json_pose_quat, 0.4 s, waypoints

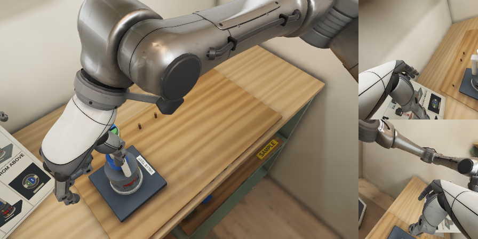R 465 159 1119, 0 0 -100, -20 98 0, 46, tips 12 8 134, 16 94 135, 7 47 80, -11 44 71. L 655 309 1092, 0 0 -100, -94 34 0, 104, tips 9 10 133, 25 -112 135, 6 -113 135, -11 -113 131. Base. Camera 257 125 1491, 52 -29 -80, -52 -86 -2
{"right": {"position": [0.465, 0.159, 1.119], "rotation": [0.001, -0.103, 0.995, -0.001], "gripper": 0.046, "thumb": [0.012, 0.008, 0.134], "index": [0.016, 0.094, 0.135], "middle": [0.007, 0.047, 0.080], "ring": [-0.011, 0.044, 0.071]}, "left": {"position": [0.655, 0.309, 1.092], "rotation": [0.001, -0.574, 0.819, -0.001], "gripper": 0.104, "thumb": [0.009, 0.010, 0.133], "index": [0.025, -0.112, 0.135], "middle": [0.006, -0.113, 0.135], "ring": [-0.011, -0.113, 0.131]}, "base": [0.000, 0.000, 0.000]}

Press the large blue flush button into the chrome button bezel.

{"done": true}
